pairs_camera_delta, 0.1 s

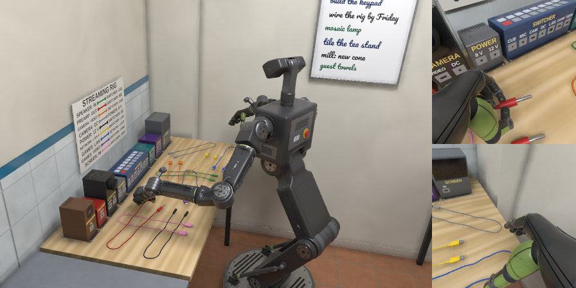R 119 -107 2272, -43 89 13, -51 -36 78, 96, tips 15 -12 123, 21 106 124, 4 106 125, -13 107 122, -28 104 102. L -315 266 1764, 16 63 76, 91 21 -36, 1, tips 18 -34 106, 18 -57 108, 7 -44 68, -9 -40 60, -21 -40 54. Base. Camera 1826, 4 -91 -42

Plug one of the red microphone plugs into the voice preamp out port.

R: position x=+0 y=+0 z=+0 thumb thumb_x=+0 thumb_y=+0 thumb_z=+0 ring ring_x=+0 ring_y=+0 ring_z=+0 little little_x=+0 little_y=+0 little_z=+0 | L: position x=-4 y=-13 z=-17 rotation rx=+0.2 ry=-5.9 rz=-2.8 grip=-1 thumb thumb_x=+0 thumb_y=-8 thumb_z=-4 index index_x=+1 index_y=+8 index_z=-4 middle middle_x=+0 middle_y=+0 middle_z=-2 ring ring_x=+0 ring_y=-1 ring_z=-3 little little_x=+0 little_y=+0 little_z=-2 | base forward=+0 left=+0 turn_left=+0.0
